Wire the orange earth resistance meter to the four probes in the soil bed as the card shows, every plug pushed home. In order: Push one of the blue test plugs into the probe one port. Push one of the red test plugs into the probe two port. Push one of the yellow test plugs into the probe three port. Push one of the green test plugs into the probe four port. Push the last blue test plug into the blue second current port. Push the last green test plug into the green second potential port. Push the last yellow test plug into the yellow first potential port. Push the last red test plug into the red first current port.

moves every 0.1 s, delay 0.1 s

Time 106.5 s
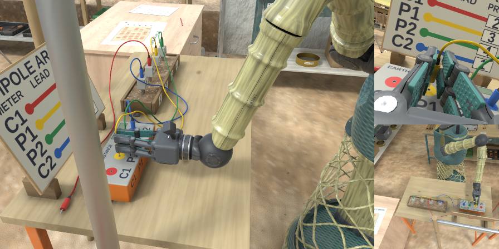C535 R461624411401500516516500599012e566514405

R501509500
R500506500
R500503500
hold
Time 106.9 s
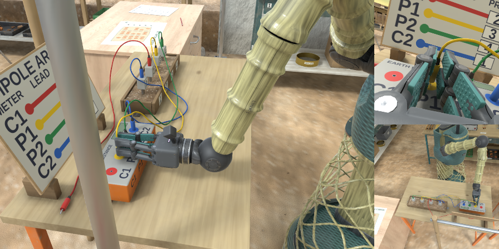C535 R461626411401500516516500599012e565516404

hold
R499505500
R499508500
R499509500
R499510500e494506501
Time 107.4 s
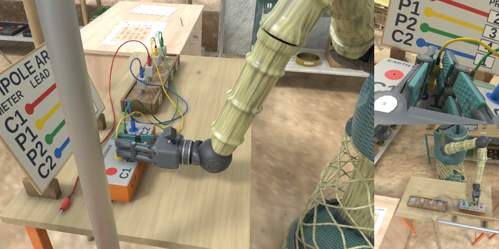C535 R461627411401499516516500599011e565517403

R499511500e494505501
R499511500500500498500e496504500
Re497503500
hold
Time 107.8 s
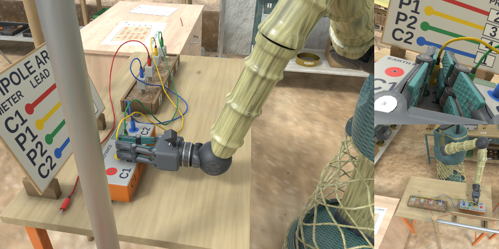C535 R461628411401498516516500599012e563518403

hold
R499505500
R499501500
R499499500
R499498500
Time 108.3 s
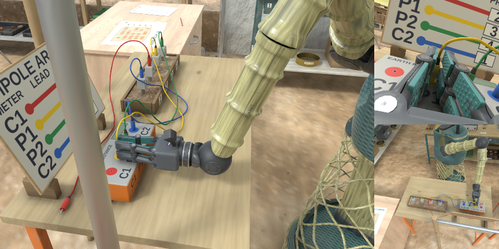C535 R461628411401500516516500599011e564517404

hold
hold
R500500500500500500500
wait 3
R500500500500500500533
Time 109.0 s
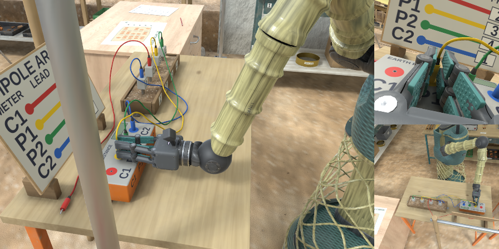C535 R461628411401501516516500599011e564516404

hold
hold
hold
R504499499
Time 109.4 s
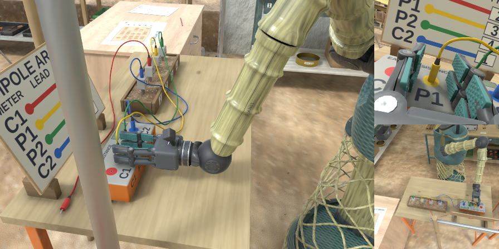C535 R461628411401501516516500599045e564517404

R512498499500500501500
R522494497498500500500
R533485494494500497500
R534475493487501493500e523457525
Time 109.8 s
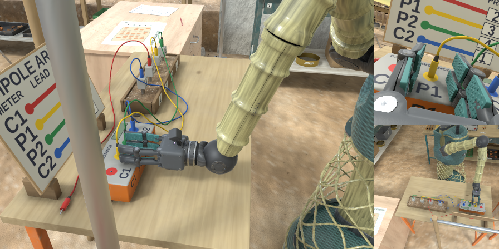C535 R468627410401502516516502599045e570511404

R519469492478503488500e513445552
R499469490472505484500e500445570
R482479486469508482500e486460573
R473488482467511481500e474477568
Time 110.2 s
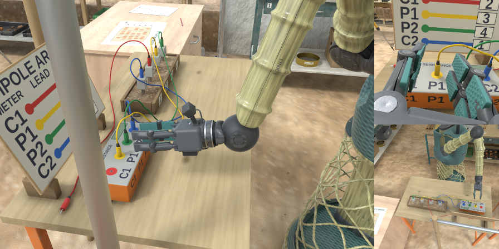C535 R473614406405526517525531592045e571490429

R471496481467513480500e468490561
R471499482468515480500e464499555
R472500483470518481500e460509550
R472500483472521480500e456518547
